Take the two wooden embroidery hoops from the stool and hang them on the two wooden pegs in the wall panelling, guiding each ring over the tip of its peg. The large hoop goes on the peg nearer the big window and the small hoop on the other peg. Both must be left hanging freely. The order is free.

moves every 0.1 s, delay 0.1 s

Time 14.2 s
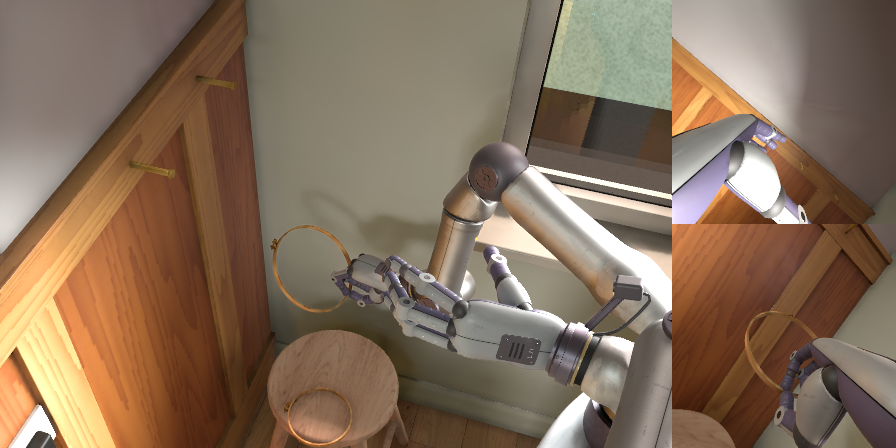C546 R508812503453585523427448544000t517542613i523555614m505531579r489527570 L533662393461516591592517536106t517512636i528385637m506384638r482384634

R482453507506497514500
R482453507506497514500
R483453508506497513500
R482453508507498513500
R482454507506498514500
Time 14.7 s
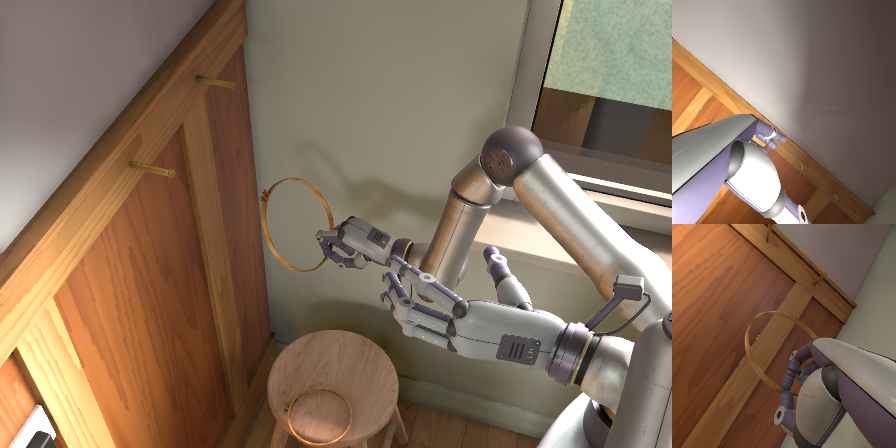C546 R497786508432568529440427533000t517542613i523555614m506531579r489527570 L533662393461516591592517536106t517512636i528385637m506384638r482384634

R482454507506497514500
R481453508507497514500
R480454508507497514500
R480456508506497514500
R479456508506497514500
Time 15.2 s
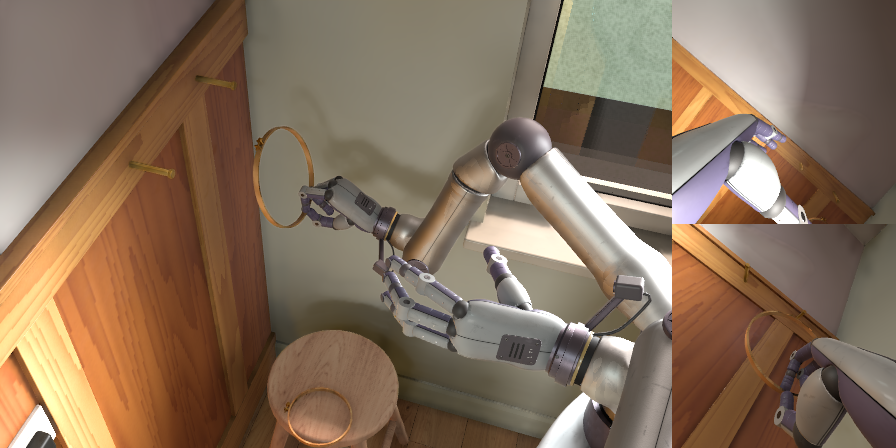C546 R485756513415542532462409519000t517542613i523555614m505531579r489527570 L533662393461516591592517536106t517512636i528385637m505384638r482384634

R478458508506497514500
R478462509506498513500
R477468509506498511500
R476474508505498509500
R476482508503499507500
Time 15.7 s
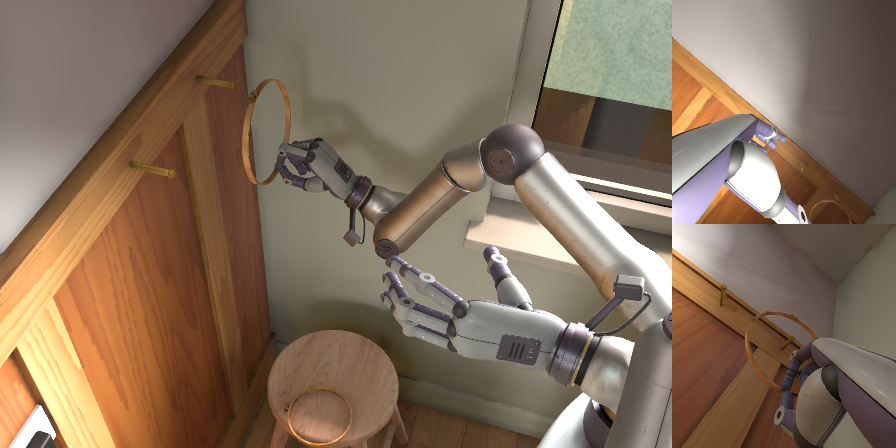C546 R472733518406517531484401506000t517542613i523555614m506531579r489527570 L533662393461516591592517536106t517512636i528385637m505384638r482384634

R475490508
R475497508500500501500
R476502508
R480506507
R487509504
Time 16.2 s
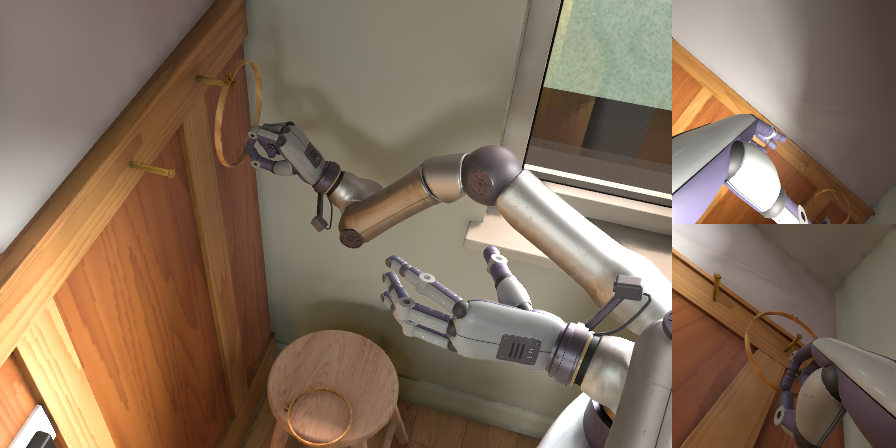C546 R459728523405510530491400503000t517542613i523555614m505531579r489527570 L533662393461516591592517536106t517512636i528385637m506384638r482384634

R494509502
R498505500
hold
R500500500
hold
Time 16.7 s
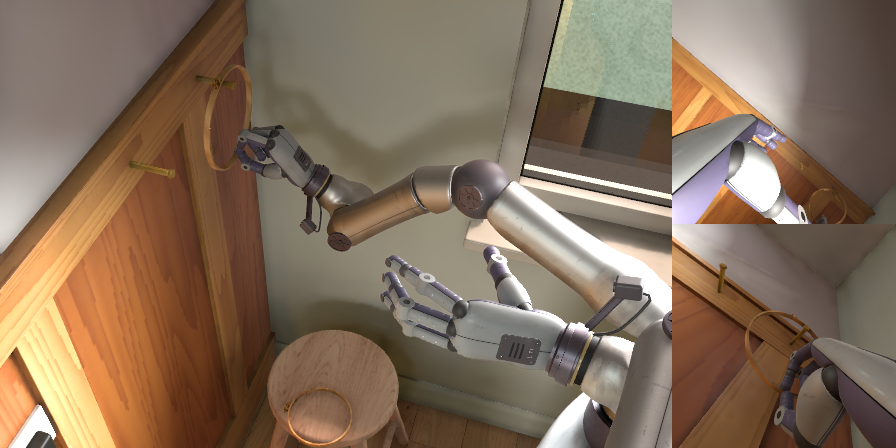C546 R455731524405510530490401503000t517542613i523555614m505531579r489527570 L533662393461516591592517536106t517512636i528385637m505384638r482384634

R500500501
R499501502
R499502503
R499504504
R499504503
R499504502
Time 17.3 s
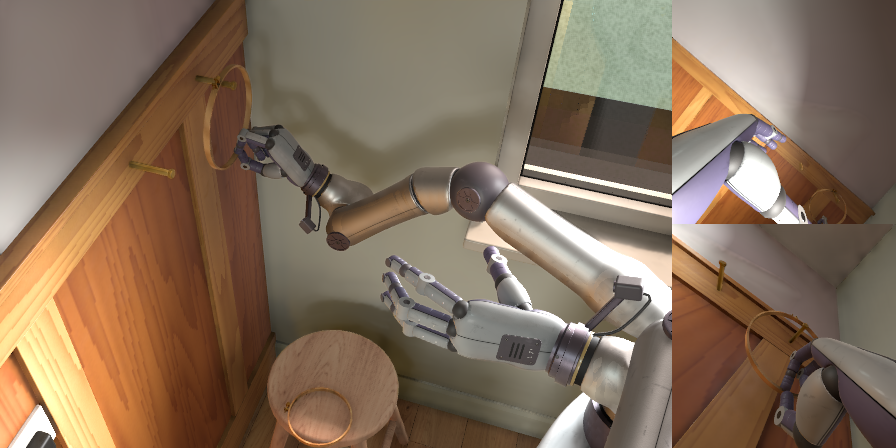C546 R455732525405510530490401503000t517542613i523555614m506531579r489527570 L533662393461516591592517536106t517512636i528385637m505384638r482384634

R500504502
R500506502
R500505501
R500505500
R500505500
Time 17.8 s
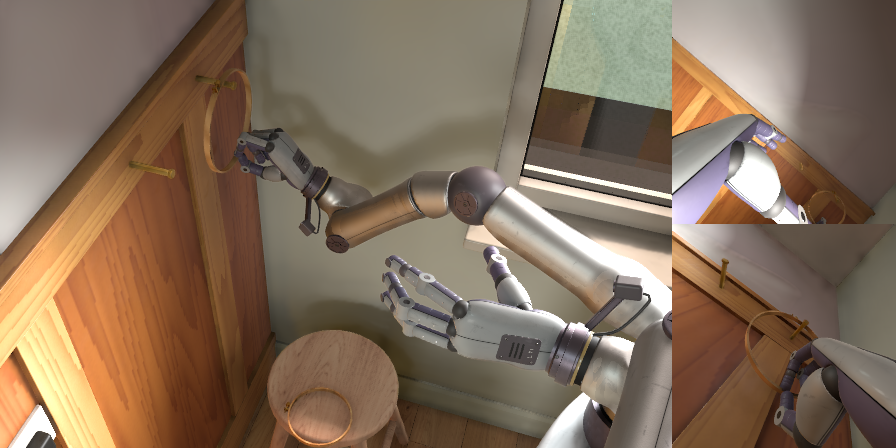C546 R454735526405510530490401503000t517542613i523555614m506531579r489527570 L533662393461516591592517536106t517512636i528385637m505384638r482384634

R500505500
R500504500
R500500500
hold
hold
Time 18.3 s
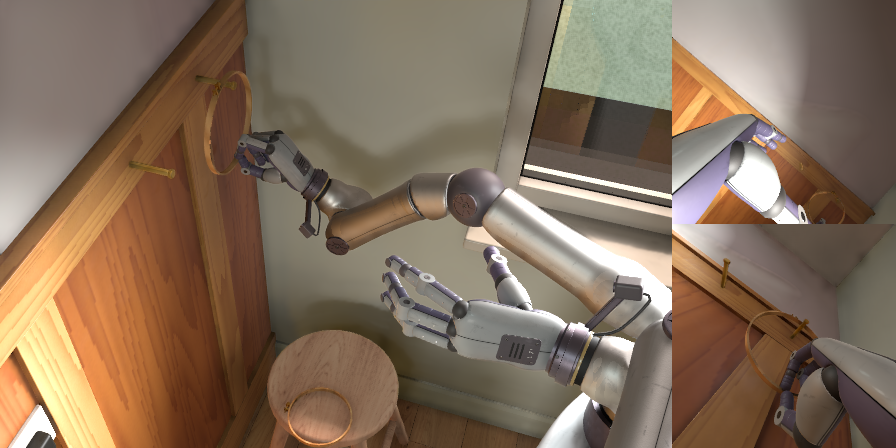C546 R454736526405510530490401503000t517542613i523555614m506531579r489527570 L533662393461516591592517536106t517512636i528385637m506384638r482384634

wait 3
Rt501508495i499492495
Rt500501500i500499500
Rt500499500i500501500
Rt500498501i500502500
Rt500498499i500502499
Rt500497501i500503499
Rt500492499i501511499m500501507r500500506
Rt500492499i501513500m500502510r500501510
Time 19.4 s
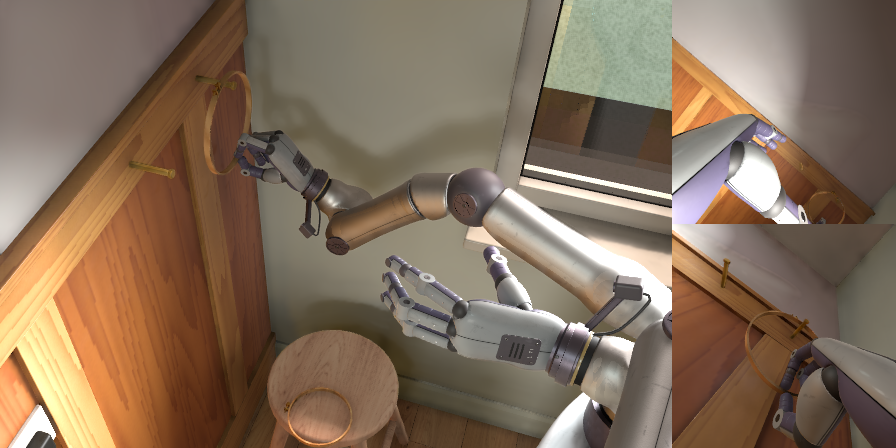C546 R454736526405510530490401503000t517538614i524559614m505531580r489527570 L533662393461516591592517536106t517512636i528385637m505384638r482384634

Rt500493499m500504512r500501510
Rt500497500m500503510r500502510
Rm500503508r500502508
Rm500502506r500502506
hold
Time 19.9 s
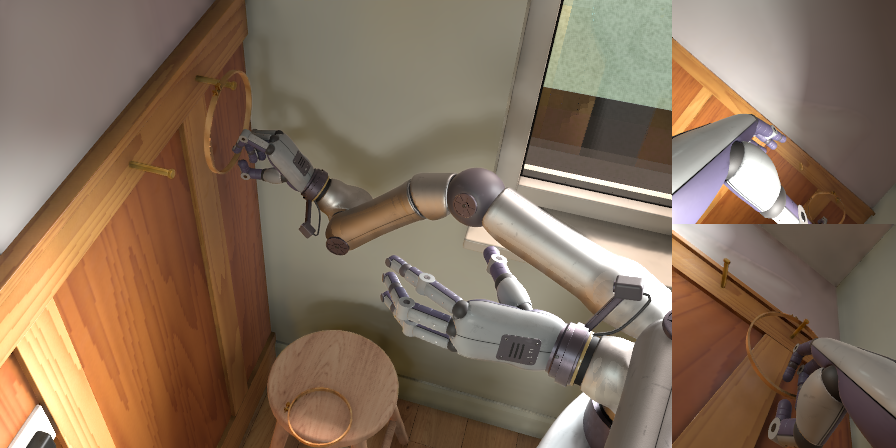C546 R454736526405510530490401503007t517530613i525571614m506536596r489530586 L533662393461516591592517536106t517512636i528385637m505384638r482384634

hold
hold
Rr500500501
hold
hold
R506499498
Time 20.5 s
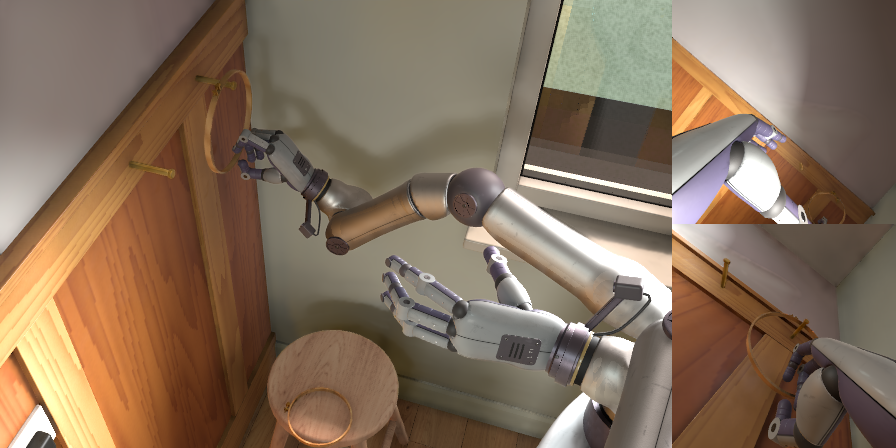C546 R454736526405510530490401503007t517530613i525571614m506536598r489530588 L533662393461516591592517536106t517512636i528385637m506384638r482384634

R512498496500500499500
R516501495499500496500
R516506492498500491500
R516512489496500487500
R516518486495500485500
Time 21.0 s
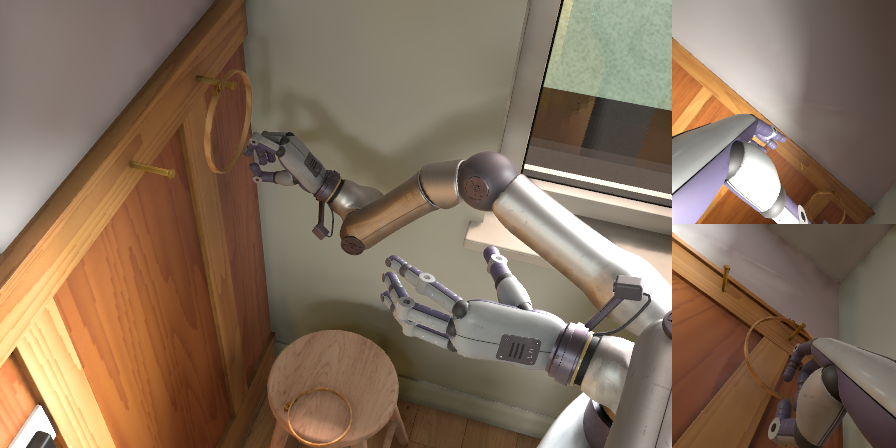C546 R461737523406517530484401505007t517530613i525571614m506536598r489530588 L533662393461516591592517536106t517512636i528385637m506384638r482384634

R516525485496500483500
R516531483496500483500
R517536482495500483500
R516539481495500484500
R516540480496499485500
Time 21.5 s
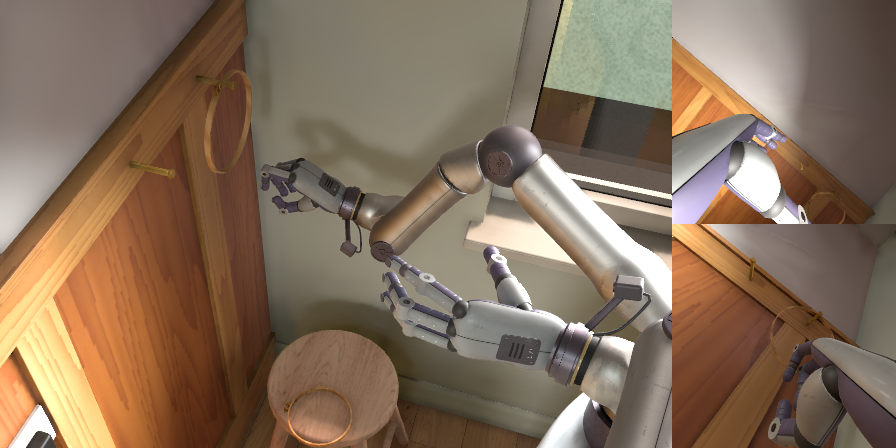C546 R470753514416547528456412514007t517530613i525571614m505536598r489530588 L533662393461516591592517536106t517512636i528385637m505384638r482384634

R516541480496499485500
R517541480496500486500
R516541479496500487500
R516542480497499487500
R516543480497499488500
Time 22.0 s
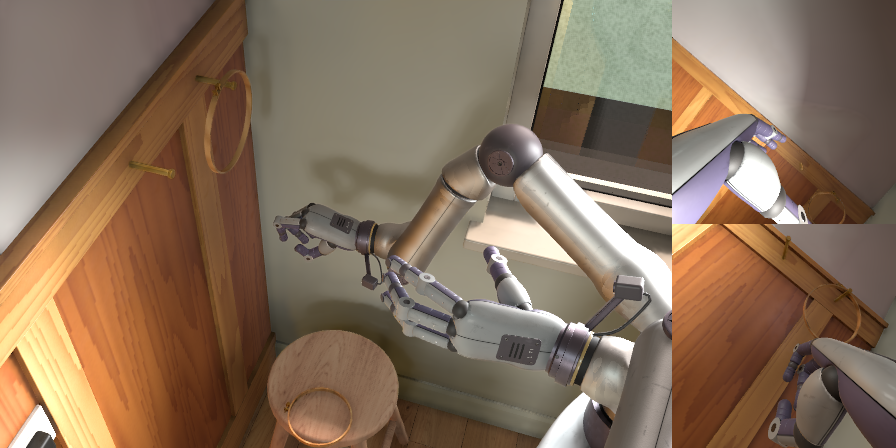C546 R480776502431569523434427520007t517530613i525571614m506536598r489530588 L533662393461516591592517536106t517512636i528385637m505384638r482384634

R516543480497500489500
R515542480497500489500
R516542480497499489500
R516542480497499489500
R516542481497500490500
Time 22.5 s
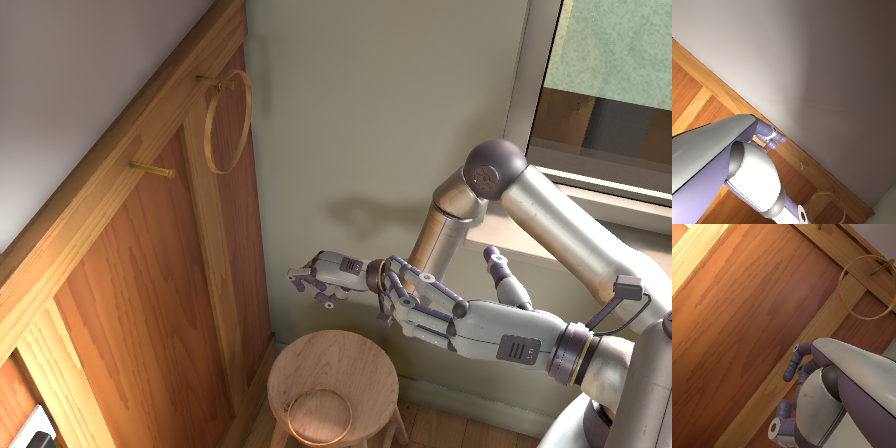C546 R489800491447583517420444523007t517530613i525571614m506536598r489530588 L533662393461516591592517536106t517512636i528385637m506384638r482384634

R515543480497500490500
R515543480497499490500
R515542481497499490500
R516544481497499490500
R515544481497500490500
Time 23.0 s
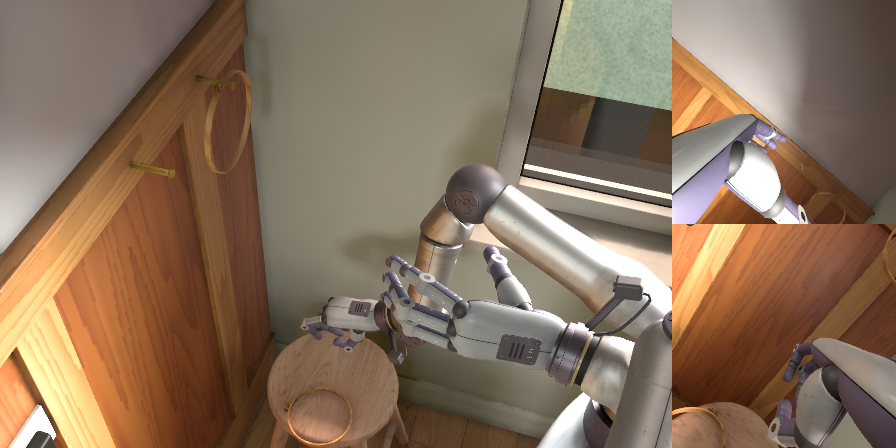C546 R498824480463592512411462525007t517530613i525571614m505536598r489530588 L533662393461516591592517536106t517512636i528385637m506384638r482384634

R514544482498500490500
R514544482498499490500
R514545483497499490500
R513544485497500490500
R510539487497500491500
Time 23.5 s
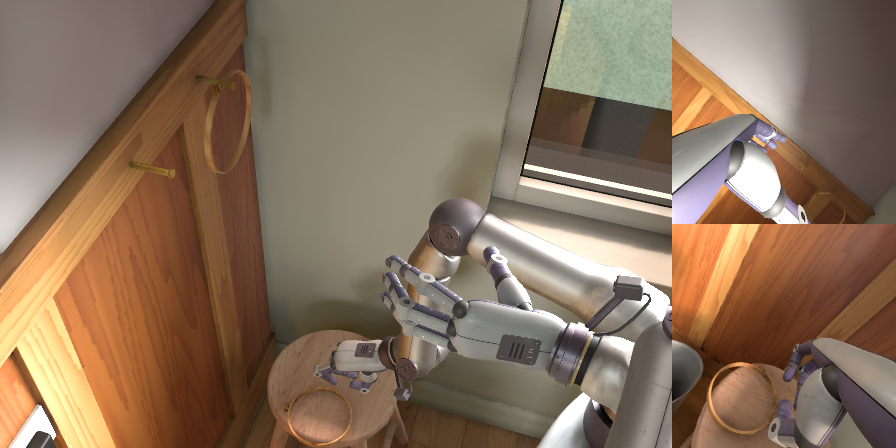C546 R507849469481598506405480525007t517530613i525571614m506536598r489530588 L533662393461516591592517536106t517512636i528385637m506384638r482384634

R508532490498499493500
R506523494499499495500
R504517496499500497500
R501509498
R500502500500500499500
